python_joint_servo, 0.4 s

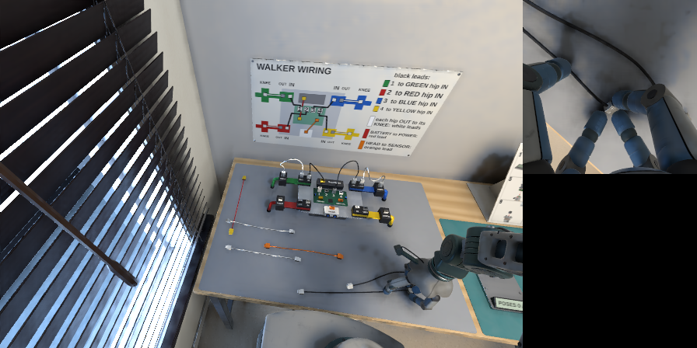R joints 110 -99 39 118 0 23 66, 330 -223 18, 0 1 -100, 22 -98 -1, 68, tips 0 -71 157, 18 0 158, 0 16 157, -18 0 157. Torso joints 579. Base. Camera 16 178 807, 65 13 -75, 19 -98 0
arm.servo_j([1.927, -1.720, 0.680, 2.068, -0.005, 0.397, 1.146])
arm.gripper.move(0.068)
arm.move_thumb(0.000, -0.071, 0.157)
arm.move_index(0.018, 0.000, 0.158)
arm.move_middle(0.000, 0.016, 0.157)
arm.move_ring(-0.018, 0.000, 0.157)
torso.move(0.579)
base.move(0.000, 0.000, 0.000)

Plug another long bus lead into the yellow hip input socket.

arm.servo_j([1.925, -1.722, 0.692, 2.067, -0.003, 0.387, 1.149])
arm.gripper.move(0.078)
arm.move_thumb(0.000, -0.070, 0.157)
arm.move_index(0.009, 0.000, 0.158)
arm.move_middle(0.000, 0.027, 0.161)
arm.move_ring(-0.009, 0.000, 0.158)
